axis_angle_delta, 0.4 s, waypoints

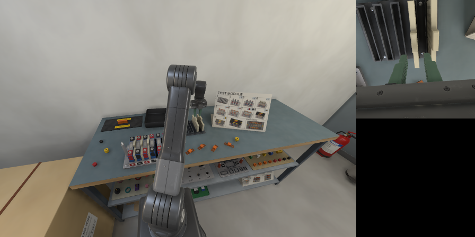R 610 -300 148, 0 0 -100, 1 -100 0, 28. Base. Head -11 38. Camera -83 -18 684, 77 -15 -62, -19 -98 0

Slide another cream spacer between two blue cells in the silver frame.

position: 1.7 0.1 -3.8
base: 0.0 0.0 0.0
